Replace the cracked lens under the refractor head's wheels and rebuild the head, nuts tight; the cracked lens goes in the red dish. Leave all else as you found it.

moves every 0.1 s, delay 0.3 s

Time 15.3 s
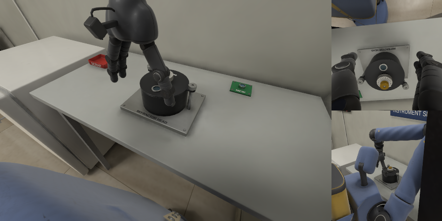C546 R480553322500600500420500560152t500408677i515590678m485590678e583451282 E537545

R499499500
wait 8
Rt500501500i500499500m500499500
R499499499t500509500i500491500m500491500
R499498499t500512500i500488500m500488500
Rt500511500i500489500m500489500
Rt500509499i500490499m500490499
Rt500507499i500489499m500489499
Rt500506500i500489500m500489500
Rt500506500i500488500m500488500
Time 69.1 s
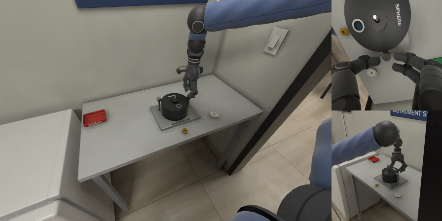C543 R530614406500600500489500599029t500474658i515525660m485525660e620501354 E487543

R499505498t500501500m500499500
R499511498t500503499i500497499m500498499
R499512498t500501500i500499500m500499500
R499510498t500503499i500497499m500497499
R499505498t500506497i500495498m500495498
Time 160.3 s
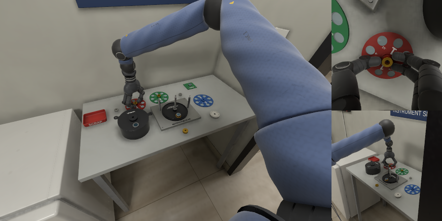C543 R447644417500600500441500419026t500474658i515522660m485523660e541516379 E487543

R499497499t500501500i500501501m500499500
R500488499e498494498
R500475499e500486495
R502462497500503500500i500500499e505480493
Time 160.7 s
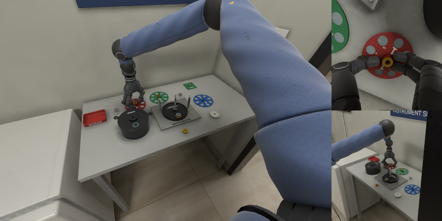C543 R447644417500600500441500419032t500472658i515526660m485526660e541516379 E487543

R507455495500506500500
R516454492500507500500i500500499
R524458488500507499500
R532463485500507499500
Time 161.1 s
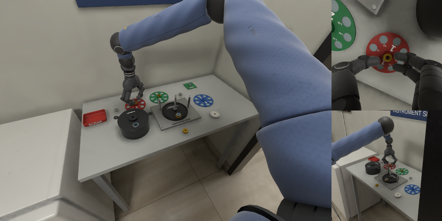C543 R448632416500600500438500421031t500472658i515526661m485525660e544506376 E487543

R535468482499507500500e538482491
R539473481499507500500e541484490
R541476480499507499500
R543480479499507499500
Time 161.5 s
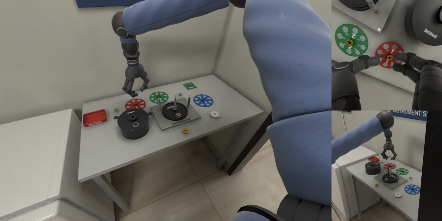C543 R462613410499600501429500429031t500472658i515526660m485525660e560497372 E487543

R543482479499507499500e543489485
R544484479499508499500e540479478
R545487478499508499500e540482478
R545492477499507499500e544495482
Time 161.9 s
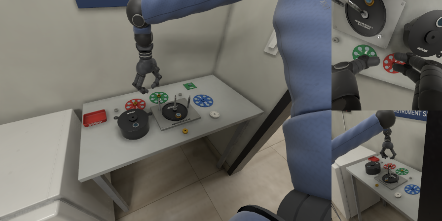C543 R480605402499600501422500437031t500472658i515526660m485525660e580491366 E487543

R545500478499507499500e545505486
R543512480499507500500e543513489
R537523482500507500500
R527535486500507499500
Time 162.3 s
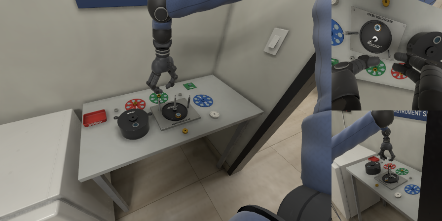C543 R498601394500600500416500445031t500472658i515526660m485525660e599487357 E487543

R517543490499507499500e513526508
R508547494499507499500e504526513
R503545496500505499500e501528515
R500534498501503500500e503530513
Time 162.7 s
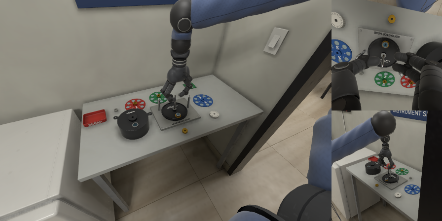C543 R512614387499600500411500455031t500472658i515526660m485525660e610496357 E487543

R500522498
R500510498
R499503499
R499500499
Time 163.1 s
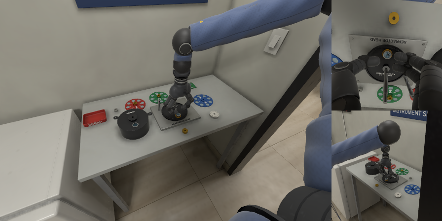C543 R514631386500600500408500461031t500472658i515526660m485525660e611506361 E487543

R499499499
hold
hold
R499503498
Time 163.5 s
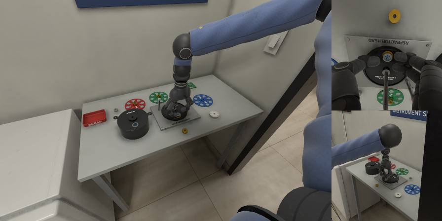C543 R514634386500600500408500461031t500472658i515526660m485525660e611507362 E487543

R499508496t500502499i500498499m500498499
R499510497t500502500i500498500m500499500
R499508499t500503499i500498499m500498499
R499505499t500505499i500496499m500496499
Rt500501500i500499500m500499500
